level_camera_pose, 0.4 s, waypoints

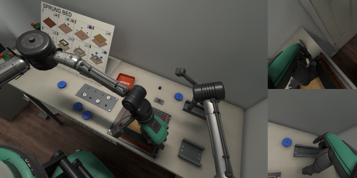R 278 497 276, 0 100 0, 78 0 62, 58, tips 15 -3 124, 15 97 125, 6 44 74, -10 40 66, -22 39 60. L 87 553 136, -2 100 1, -80 -3 60, 4, tips 17 -33 107, 18 -58 108, 6 -44 64, -10 -41 58, -22 -41 52. Base. Camera 603, 3 83 56, 100 -4 0
R570624319500600500578500562058t500500500i500500500m500500500r500500500l500500500 L522638284498600501420497560004t500500500i500500500m500500500r500500500l500500500 B500500500

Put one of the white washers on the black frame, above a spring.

R570624319499600500578501562058t500501500m500500499r500500499l500500499 L522639284500600502420499560000t500496498i500505498r501501500 B500499500
